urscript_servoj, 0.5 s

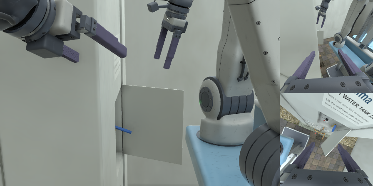R joints 70 -17 121 13 65 87, 424 -429 1279, 27 -12 -96, 30 -93 21, 80. L joints 10 10 102 51 109 61, 553 53 1358, -39 -82 -43, -92 37 14, 80. Torso joints 821. Camera 468 572 1419, 3 -97 -24, -100 -3 -1
servoj([1.2152, -0.3014, 2.1091, 0.2304, 1.1281, 1.5123]) # right
rq_move(0) # right
servoj([0.1770, 0.1713, 1.7880, 0.8904, 1.9045, 1.0712]) # left
rq_move(0) # left
set_torso([0.821])

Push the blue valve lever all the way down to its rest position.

servoj([1.2151, -0.2753, 2.2364, 0.2509, 0.9790, 1.4703]) # right
servoj([0.1768, 0.1710, 1.7849, 0.8913, 1.9068, 1.0744]) # left
set_torso([0.863])
